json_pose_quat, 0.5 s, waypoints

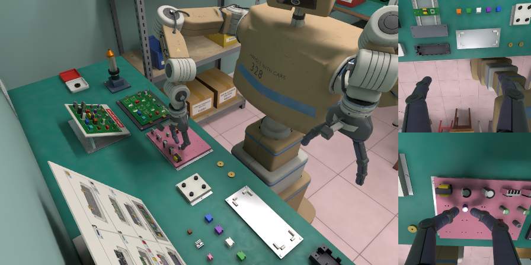R 406 -112 43, 0 0 -100, 1 -100 0, 21, tips 0 -19 146, 0 19 146. L 274 352 291, 0 0 -100, 0 -100 0, 126, tips 0 75 146, 0 -74 147. Base. Camera 785 528 787, -43 -59 -68, -81 59 0
{"right": {"position": [0.406, -0.112, 0.043], "rotation": [0.002, 1.000, 0.005, -0.002], "gripper": 0.021, "thumb": [0.000, -0.019, 0.146], "index": [0.000, 0.019, 0.146]}, "left": {"position": [0.274, 0.352, 0.291], "rotation": [0.000, 1.000, 0.001, -0.001], "gripper": 0.126, "thumb": [0.000, 0.075, 0.146], "index": [0.000, -0.074, 0.147]}, "base": [0.000, 0.000, 0.000]}

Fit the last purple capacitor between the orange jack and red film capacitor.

{"right": {"position": [0.406, -0.112, 0.033], "rotation": [-0.002, 1.000, 0.005, 0.000], "thumb": [0.000, -0.020, 0.146], "index": [0.000, 0.018, 0.147]}, "left": {"position": [0.274, 0.351, 0.291]}, "base": [0.000, 0.001, 0.000]}
